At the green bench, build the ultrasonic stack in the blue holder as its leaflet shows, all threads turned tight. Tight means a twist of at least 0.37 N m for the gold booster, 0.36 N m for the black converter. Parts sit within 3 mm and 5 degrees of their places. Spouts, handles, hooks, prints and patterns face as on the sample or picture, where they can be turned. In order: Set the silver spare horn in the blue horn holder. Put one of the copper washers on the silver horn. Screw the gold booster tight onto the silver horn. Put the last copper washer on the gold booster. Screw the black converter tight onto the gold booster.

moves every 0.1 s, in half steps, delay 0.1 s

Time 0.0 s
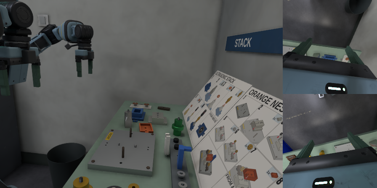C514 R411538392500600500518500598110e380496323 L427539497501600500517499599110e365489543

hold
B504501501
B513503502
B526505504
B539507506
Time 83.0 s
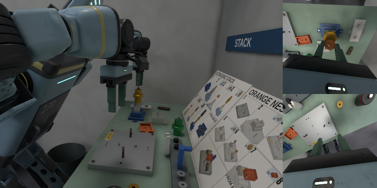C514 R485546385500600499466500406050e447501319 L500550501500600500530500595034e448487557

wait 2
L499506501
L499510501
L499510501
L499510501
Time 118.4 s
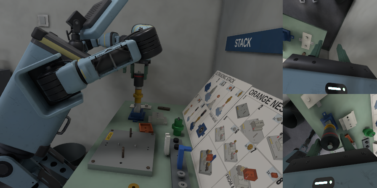C514 R499543500500600500592500461064e505497424 L472545582500600500496500600048e398498602

R500502500500390500500
R500500500499390499500e506518505
R500500500500390500500
R500500500500390500500
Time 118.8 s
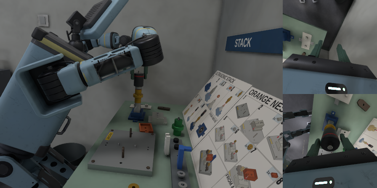C514 R499543500500600500586500552064e507502425 L472545582499600500496500600048e398499602

R500500500499390499500
R500500500499392499500
R500500500500392500500e504516507
R500500500500390500500
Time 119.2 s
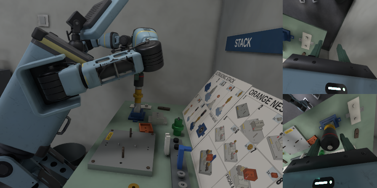C514 R499543500500600500519500598064e509508426 L472545582500600500496500600048e398499602

R500500500499390499500
R500502500499390499500
R500500500500392500500e502508504
R500500500500392500500e497486497
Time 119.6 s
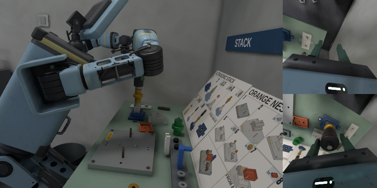C514 R499543500500600500440500580064e510512427 L472545582500600500496500600048e398499602

R500500500499398499500
R500498500499432499500
R500500500500474500500
R500500500
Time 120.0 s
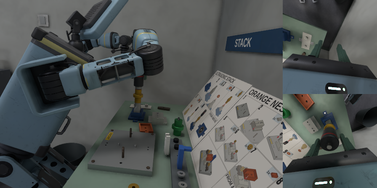C514 R499543500500600500405500531064e509511427 L472545582500600500496500600048e398499602

R500500500500500500486
hold
hold
hold
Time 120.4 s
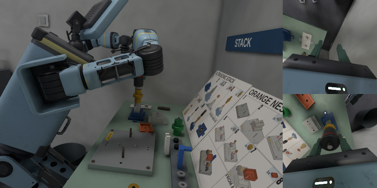C514 R499543500500600500405500530052e509511427 L472545582500600500496500600048e398499602

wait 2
R500500500500546500500e495478490
R500502500500592500500
R500502500500606500500
R500502500501606501500e494478495
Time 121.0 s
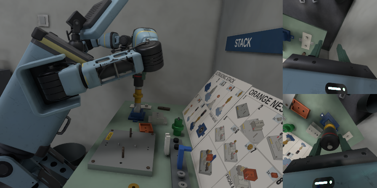C514 R499543500500600500420500560053e509508426 L472545582500600500496500600048e398499602

R499502501501608501500
R499502501501608501500
R499502501501608501500
R499502501501608501500e491476495
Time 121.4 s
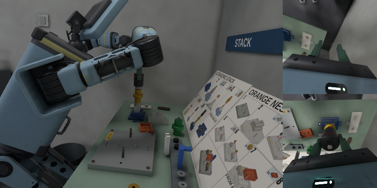C514 R499543500500600500500500600053e507503425 L472545582500600500496500600048e398499602

R499502501501606501500
R499502501501606501500
R499502501500608500500
R499502501500608500500e487472496
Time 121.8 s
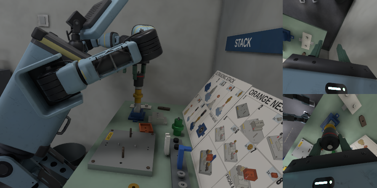C514 R499543500500600500573500568053e505498424 L472545582499600500496500600048e398499602

R500502500501608501500
R500502500501608501500
R499502501500608500500
R499502501500606500500e482470499
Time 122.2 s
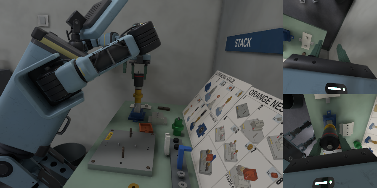C514 R499543500500600500600500493052e503493423 L472545582500600500496500600048e398498602

R499502501500606500500
R499502501500608500500
R500502500500608500500
R500502500500608500500e476468502
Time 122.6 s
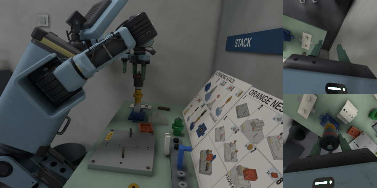C514 R499543500500600500563500422052e499486423 L472545582499600500496500600048e398498602

R500502500500606500500
R500502500500606500500
R500504500500608500500
R500504500500608500500e468468508
